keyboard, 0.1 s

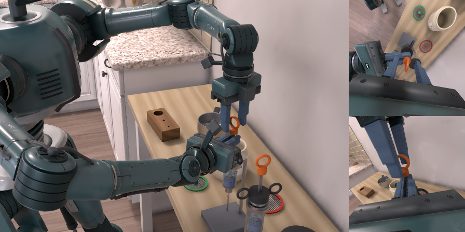R 141 568 860, 61 14 78, 79 0 -62, 7. L 140 524 861, 0 100 0, 82 0 57, 43. Base. Camera 847, 0 51 86, 100 0 0

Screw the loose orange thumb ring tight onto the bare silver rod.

R> x7 L> d1 q11
